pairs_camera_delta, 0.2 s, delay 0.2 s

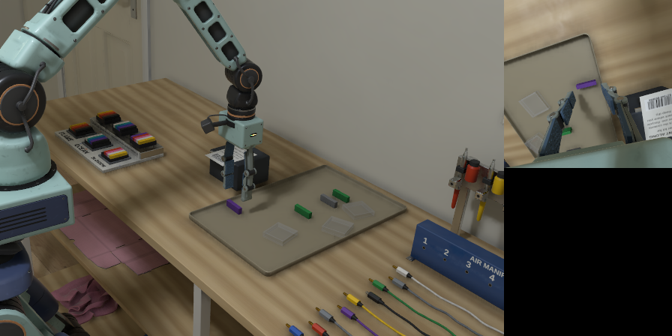R -35 43 1477, -6 89 45, -62 -39 69, 60. Base. Camera 1533, 6 -89 -45

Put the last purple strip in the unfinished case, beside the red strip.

position x=+0 y=+5 z=+2 rotation rx=+0.1 ry=+0.1 rz=-0.2
